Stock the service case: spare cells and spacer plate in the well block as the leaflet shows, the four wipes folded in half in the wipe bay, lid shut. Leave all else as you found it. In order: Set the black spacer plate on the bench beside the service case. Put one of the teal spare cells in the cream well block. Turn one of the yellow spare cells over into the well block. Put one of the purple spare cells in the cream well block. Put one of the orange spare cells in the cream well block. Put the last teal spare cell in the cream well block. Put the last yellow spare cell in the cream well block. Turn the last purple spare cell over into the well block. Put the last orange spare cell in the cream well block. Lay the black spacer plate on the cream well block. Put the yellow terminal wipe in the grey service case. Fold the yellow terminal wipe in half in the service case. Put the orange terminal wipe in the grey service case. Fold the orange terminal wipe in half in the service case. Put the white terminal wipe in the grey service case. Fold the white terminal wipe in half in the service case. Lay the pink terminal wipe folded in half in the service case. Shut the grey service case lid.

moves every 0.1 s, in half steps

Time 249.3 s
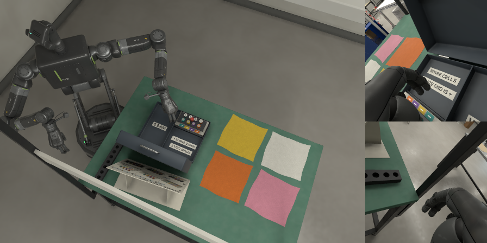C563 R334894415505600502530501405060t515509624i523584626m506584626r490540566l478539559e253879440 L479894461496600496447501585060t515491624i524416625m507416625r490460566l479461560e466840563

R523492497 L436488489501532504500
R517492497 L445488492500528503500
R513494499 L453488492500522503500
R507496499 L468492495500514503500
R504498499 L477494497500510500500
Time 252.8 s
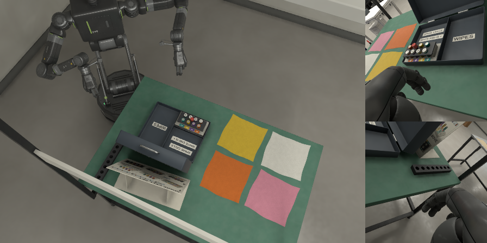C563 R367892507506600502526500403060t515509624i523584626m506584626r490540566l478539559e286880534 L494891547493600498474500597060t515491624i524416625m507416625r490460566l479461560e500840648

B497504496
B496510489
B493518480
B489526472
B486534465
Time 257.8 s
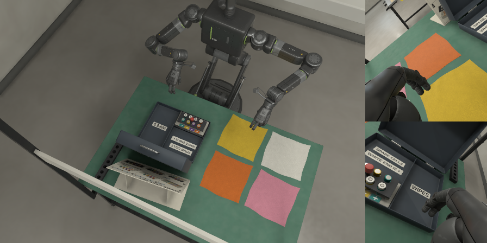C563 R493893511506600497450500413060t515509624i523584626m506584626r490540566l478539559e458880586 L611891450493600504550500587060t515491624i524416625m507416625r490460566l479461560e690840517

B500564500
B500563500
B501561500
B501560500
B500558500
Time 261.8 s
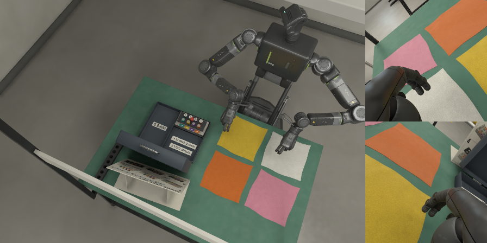C563 R577922459505600496452499412060t515509624i524584626m506584626r490540566l478539559e544891548 L648915422493600503548501588060t515491624i524416625m507416625r490460566l479461560e743861445

R501538499 L429534533
R500532500e501506507 L429536533499500501500
R500528500 L433536532e431538487
R499520501 L442534529e435532491
R501516501 L450532526497498500500e446530497
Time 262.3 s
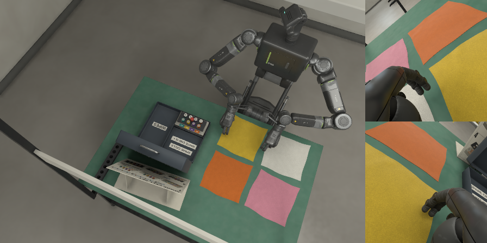C563 R577931458506600496453499412060t515509624i523584626m506584626r490540566l478539559e545893550 L629925430493600502547501588060t515491624i524416625m507416625r490460566l479461560e724872441

R500512500 L464532521
R501510501 L474528517500500500500
R501506501 L484526513
R501504501 L490520507
L496512504
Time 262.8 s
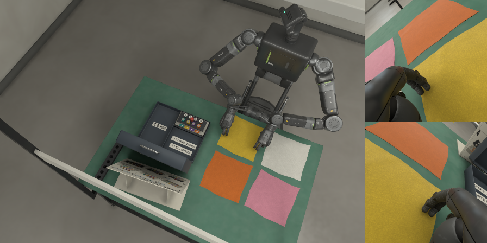C563 R577934458506600496453499412060t515509624i523584626m506584626r490540566l478539559e546894551 L623933434493600502547501588060t515491624i524416625m507416625r490460566l479461560e716878442

R500502503 L500508503
L501504501
L501502501
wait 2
R500502500t500506500i500496500m500495500 L500502500t500495500i500505500m500505500
R500504500 L500504500
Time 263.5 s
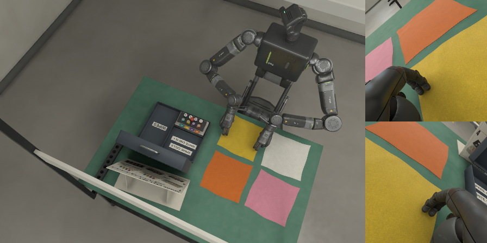C563 R577934458505600495453498412059t515510624i523583626m506584625r490540566l478539559e546894551 L622934434493600502547501588059t515491624i524417625m507416625r490460566l479461560e716879442

Ri500496500m500495500 Li500505500
Rt500505500i500495500m500495500 Li500505500m500505500
Ri500495500m500499500 Li500505500m500505500
Ri500495500 Lt500499500i500505500
Rt500504500i500494500 Li500505500m500505500
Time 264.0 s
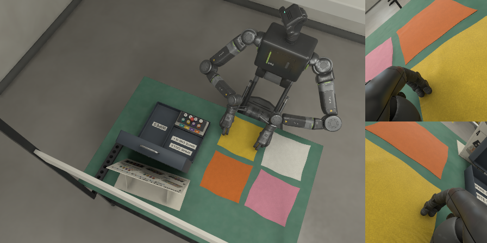C563 R577934458505600495453498412051t515514625i523576626m506584625r490540566l478539559e546894551 L622934434493600502547501588053t515491624i524425625m507421625r490460566l479461560e716879442

Ri500494500m500499500 Li500505500m500505500
Rt500505500i500494500 Li500505500m500505500
R501504501500500500500i500493500 Li500505500m500505500
Ri500493500m500499500 Li500505500m500506500
Rt500505500i500493500 Li500505500
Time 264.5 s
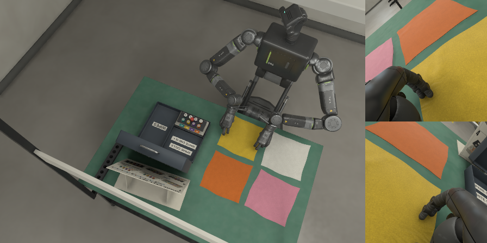C563 R577934458505600495453498412045t515515625i524566626m506584625r490540566l478539559e546894551 L622934434493600502547502588048t515492624i524433625m507424626r490460566l479461560e715879442

Rt500505500i500493500 Li500505500m499501499
Rt500506500i500493500m500499500 Li500505500
Ri500493500 Li500505500
Rt500507499i500493499 Li500505500
Rt500502499i500493499 Li500505500
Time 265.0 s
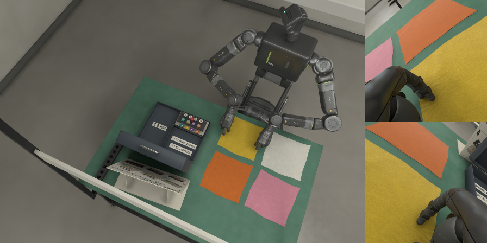C563 R577934458506600495453499412040t514516625i524556626m506585625r490540566l478539559e546894551 L622934434493600502547502588043t515491624i524440626m506424625r490460566l479461560e715879442

Ri500493499 Li500506500m500500501
Li500506500
Ri500495499 Li500506500
Rt501512499i499497499m500495500r500500499 Li500506499m500499500
Rt502521497i497494497m500490499r500500497l501500497 Li499506499
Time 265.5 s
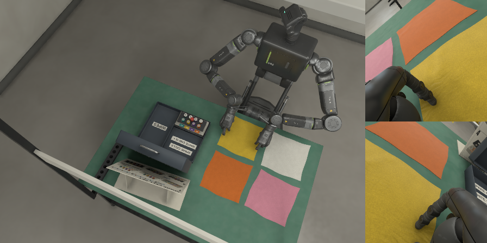C563 R577934458505600495453498412034t515516624i524547625m506584625r490540566l478539559e546894551 L622934434493600502547502588039t515491624i524449626m506425625r490460566l479461560e715879442

Rt503529493i497491495m499486497 Lt501491500i499503499m500503499
Rt502523493i497491496m499486497r500500497 Lt501480498i498506497m500508498r500499498l500499498
Rt501516495i498492497m499489498r500500497l501500498 Lt502470495i497510495m500513497r500500497l501500497
Rm500493499r500500497l500500498 Lt503468494i497508496m500513497l501499497
Rt500494504i503502501m501502503r500500504l500500503 Lt502476494i498505497m500511497r500500497l501499497
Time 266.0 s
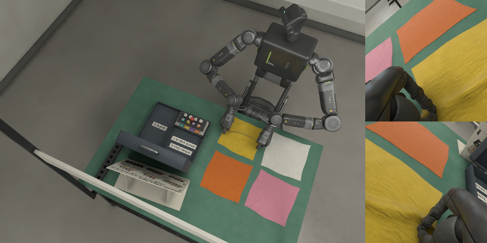C563 R577935458505600495453498412005t514536621i518545623m506568622r490540561l479539555e546895551 L622935434493600502547501588007t515471622i521461621m506436622r490460563l479461557e716879442

Rt501498503m501500503 Lt502483495m500509498r500500497
Rt501499503 Ll500500498
Rt501502501i502500500m500497501 Lt502486496m500504500r500500497l500500498
R500498500t501503501m500496501l500500501 Lt502484495i497506497m500504500l500500498
Rt501505500m500495500 Lt502484495m499504500r500499497l500499498
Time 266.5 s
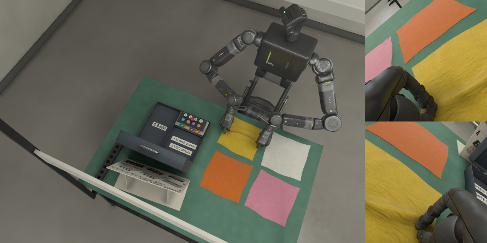C563 R576934458505600495453498412005t514536624i524547625m507567625r490540566l479539559e546894551 L622935434493600502547501588000t515465622i523458623m506446621r490460559l479460554e716879442

Rm500495500 Lt502484494m499504499l500499498
Rt500506500m500494500 Lt502485495m500504500
Rt500506500m500494500 Lr499499499
Rt500507500m500494500 Ll500499499
Rt501507499m500499499 Lt504488496m500503499
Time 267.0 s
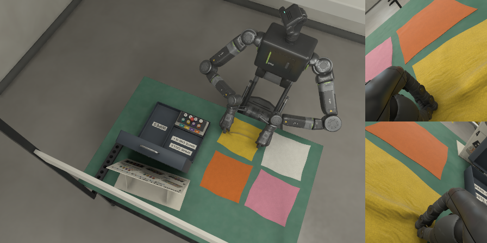C563 R576934458505600495453498412000t514541626i524548625m507563627r490540566l479539560e546894551 L622935434493600502547501588000t514458620i524457623m506449622r490459557l478459552e716879442

Rt502510496i498497499m499494497r500500499l500500499 Lr500499499
Rt503521492i496491496m499487495r500500497l500500497 Lt504488495
Rt504529487i495486493m499483493l501500497 Lm499504498r500498499
Rt504526488r500500497
Rm499486494r500500497l501501498
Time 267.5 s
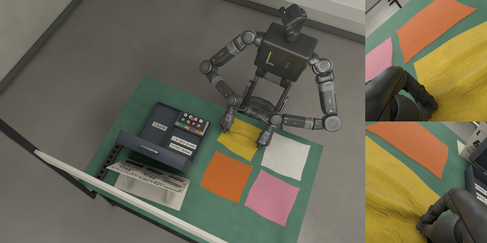C563 R576934458505600495453498412000t512547624i521547624m507559625r490540563l479539557e546894551 L622935434493600502547501588000t514458621i524457623m505450622r490457556l478458551e716879442

Ri498487494l500500498
Rt506525489r500500497l500500498 L500496503t503492497i496506497m500501499
Rr500500497l500500498 L500492503t502505501i500493502m501490502r500502504l500500502
R500496503l500501498 L500488500t501522504i502475504m501479504r500504505l501503505
R500494503r500501497l500501498 L500484500t501528504i500468502m501475504r500502509l501503507
R501490501l500501498 L501482501t501523503i501476501m500480502r500501506
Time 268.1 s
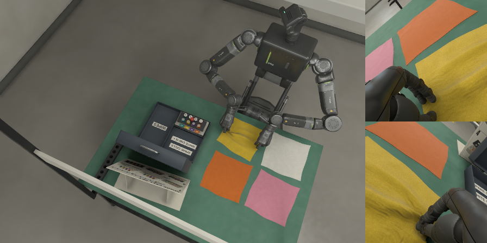C563 R576934458506600495453499412000t512547624i522546624m506560625r491540558l479540553e546894551 L622933434493600502547501588025t515475624i525436627m506431625r490460561l479460555e716878442

R500488500 L501486501t500511500i498485498r500500504l500500504
R500488500r499501499l500501499 L501490501i499493499r500500502l500500502
R501488501l500501499
R501486501r499501499 Li500498500
R501486501r500502499
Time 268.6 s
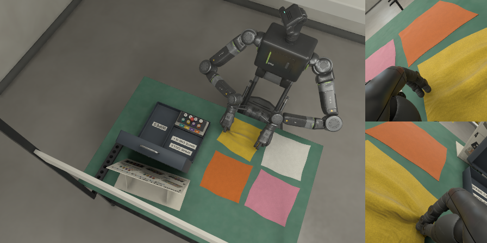C563 R577931458506600495453499412000t512547624i522546624m506560625r490541557l478542551e545893550 L622931434493600502547501588049t515485624i524421625m506421626r490460566l479461559e716878442

R501488501
R501490501
R500492500
R500494500
hold
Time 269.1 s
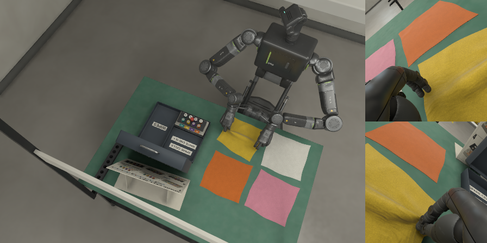C563 R576929458505600495453499412000t512547624i522546624m506560625r490543556l478542551e545893550 L622931434493600502547501588050t515486624i524421625m506421626r490460566l479461559e716878442

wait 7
R503498503 L501498501
hold
hold
hold
L501498501
hold
L499500501
R500496500499500499500 L497500500499502499500
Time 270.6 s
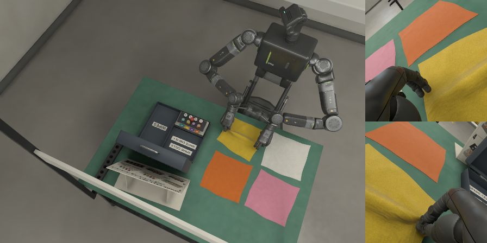C563 R577929458506600495453499412000t512547624i522546624m506560625r490543556l478542551e545893550 L622931434493600502547501588050t515486624i524421625m506421626r490460566l479461559e716878442

R500496500497500497500 L494502500499502496500
R500498503497500497500 L492502500497502494500
R500498503499500496500 L490504498496502496500
R499498501497500494500 L493504499497502497500
R499498501497500494500 L496506499
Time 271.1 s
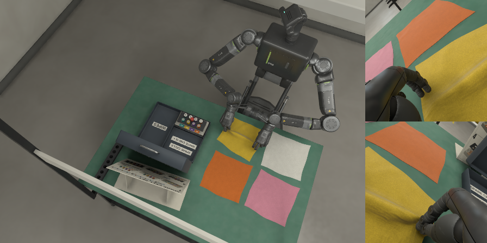C563 R577929458509599493453498412000t512547624i522546624m506560625r490543556l478542551e544893551 L620933433497600500549501587050t515486624i524421625m506421626r490460566l479461559e712878441

R500498503497500494500 L497506500499500499500
L500506503
R501498501497500497500 L501506501
R501498501496500496500 L501504501
L501504501
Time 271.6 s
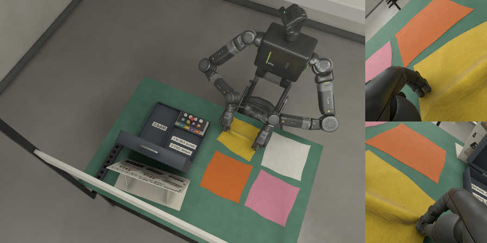C563 R577929458513599491453498412000t512547624i522546624m506560625r490543556l478542551e544893553 L620934433498600499549502587050t515486624i524421625m506421625r490460566l479461559e711879442

R499498501500500497500
hold
Lm501499500
Lt501500501
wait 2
Lt500495500i500505500m500505500
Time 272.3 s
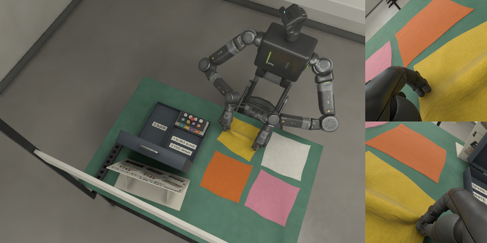C563 R577929458515598491453499412000t512547624i522546624m506560625r490543556l478542551e544893554 L620934433498600500549501587050t515486625i524421625m507420625r490460566l479461559e711879442

Lt500489500i500511500m500511500
Lt500488500i500512500m500512500
Lt501499500i500512500m500512500
L501506499t501493498i500502499m499502499
R501500499 Lt502481496i499506498m499506498r500500498l500500498
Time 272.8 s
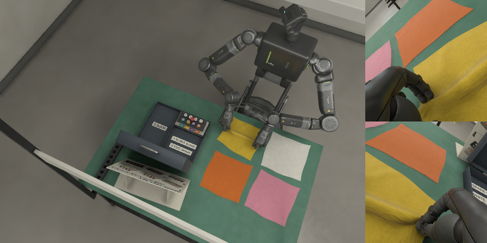C563 R577929458515598491453499412000t512547624i522546624m506560625r490543556l478542551e544893554 L620934434498600500549501587034t514484625i524435625m507434625r490460566l479461559e711879442

Lt503471493i499509497m499509496r500500497l501500497
Lt503469492i499511497m500510496
Lt502479494i499509498m500508497r500500497l501499497
Li499507499m500506499r500500497
Lt501492498l500500498
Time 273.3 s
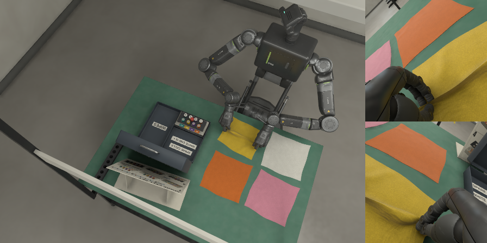C563 R577929458515598491453499412000t512547624i522546624m506560625r490543556l478542551e544893554 L620935433498600499549502587000t516458620i523443623m506443622r490460562l479460555e711879442

Lt501490497i499508498m500506499r500500497l500500498
Lt501492498i499507498l500500498
Lt500496500i499506499m500504500r500499497l500499498
Lt500498500i500505499m500503500l500499498
Li500505499r500499498
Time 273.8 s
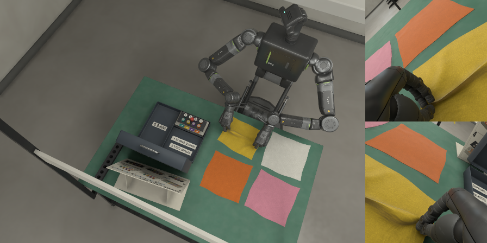C563 R577929458515598491453499412000t512547624i522546624m506560625r490543556l478542551e544893554 L620935433498600499549502587000t517459622i523444624m506445624r490459558l478459552e712879442

Lt500496499i500505499m499504499r500499498l500499499
Li499505499l500499499
Lr499499499
Li499505499r499498499
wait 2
L501502504
R501496501 L501500504
R501494501 L501498504i499505498
R500492500 L503494503
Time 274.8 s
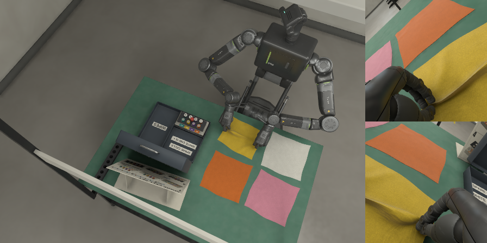C563 R577929458515598491453499412000t512547624i522546624m506560625r490543556l478542551e544893554 L620934433498600499549502587000t516460622i523445625m506446624r490457556l478458551e711879442

R500492500 L501490501
R501490501 L500484500
R501490501 L500480503
R500490503 L501476501
R500492503 L500474500
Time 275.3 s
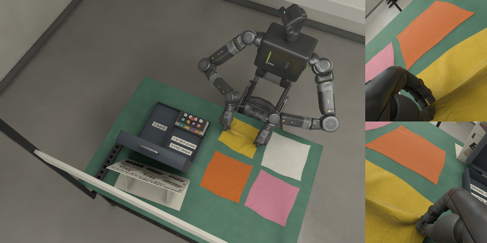C563 R577927458515598491453499412000t512547624i522546624m506560625r490543556l478542551e543892553 L620930433498600499549502587000t516460622i523445625m506446624r490457556l478458551e712878441

R501492501 L501474501e500484492
R501492501 L501476501
L500480500
R500496500 L501488501
L501492501
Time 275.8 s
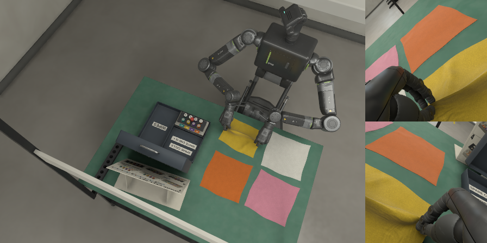C563 R577925458515598491453499412000t512547624i522546624m506560625r490543556l478542551e543892553 L620925433498600499549502587000t516460622i523445625m506446624r490457556l478458551e711875440

hold
hold
hold
R501492501 L501492501
R501486501 L501486501501500501500
R501476501500500503500 L501476501503500503500
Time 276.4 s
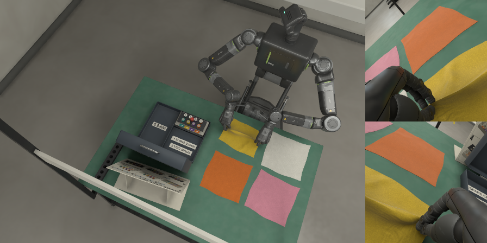C563 R577924458515598491453499412000t512547624i522546624m506560625r490543556l478542551e543892552 L620924433497600500549501587000t516460622i523445625m506446624r490457556l478458551e712874439

R503466503501500504500 L501466501501500504500
R504456501503500506500 L503458500503500506500
R501452501503500506500 L501454501503500506500
R501448501503500506500e490476476 L501450501503500506500
R501450501503500506500 L501448501503500506500
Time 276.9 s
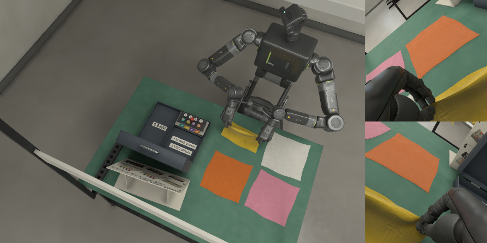C563 R577913458510599493453498412000t512547624i522546624m506560625r490543556l478542551e541888547 L620913433493600502549502587000t516460622i523445625m506446624r490457556l478458551e714871438

R503448500503500506500 L503446500503500506500
R503446500504500507500 L501446501504502504500e507474490
R503440500504500507500 L501442501504502504500e504470490
R503440500504500507500 L503442500503500506500e501474493
R501446501504500507500 L501446501e501478493
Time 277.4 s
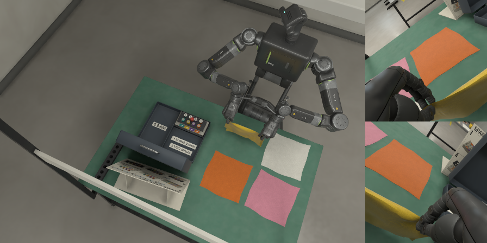C563 R577899458504600496453498412000t512547624i522546624m506560625r490543556l478542551e541881538 L620899433488599505549501587000t516460622i523445625m506446624r490457556l478458551e715864436

R501454501504500507500 L501454501503500503500e497480494
R501464501503500506500 L500464503
R501478501 L501478501
R501490501501500501500 L500488503499500501500
hold
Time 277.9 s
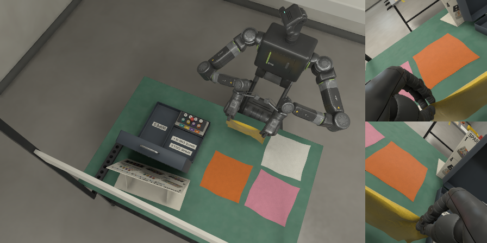C563 R577890458500600499453499412000t512547624i522546624m506560625r490543556l478542551e541877533 L620890433486599507549501587000t516460622i523445625m506446624r490457556l478458551e715860435

hold
hold
hold
hold
hold
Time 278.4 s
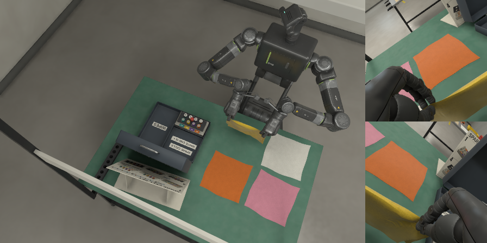C563 R577890458499600499453499412000t512547624i522546624m506560625r490543556l478542551e541877533 L620890433486599506549502587000t516460622i523445625m506446624r490457556l478458551e715860435

hold
hold
hold
hold
hold
